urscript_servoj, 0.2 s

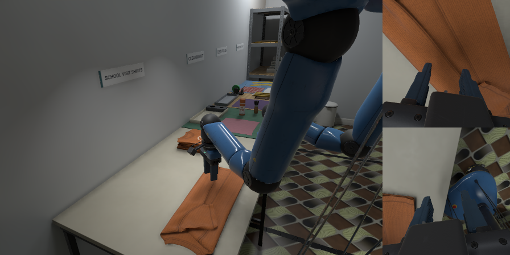R joints -13 8 95 0 -103 47, 476 -126 76, 0 0 -100, -56 -83 0, 48. L joints -7 11 92 0 -103 -89, 498 162 79, -1 0 -100, -99 12 1, 48. Torso joints 772. Base. Camera -191 605 619, 82 -43 -37, -47 -88 -3
servoj([-0.2235, 0.1424, 1.6604, -0.0008, -1.8030, 0.8222]) # right
rq_move(124) # right
servoj([-0.1278, 0.1916, 1.6062, -0.0018, -1.8046, -1.5610]) # left
rq_move(124) # left
set_torso([0.772])
set_base([0.000, 0.000, 0.0000])

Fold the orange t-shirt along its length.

servoj([-0.2551, 0.1570, 1.6377, -0.0010, -1.7953, 0.6961]) # right
servoj([-0.1366, 0.2412, 1.5348, 0.0000, -1.7779, -1.6571]) # left
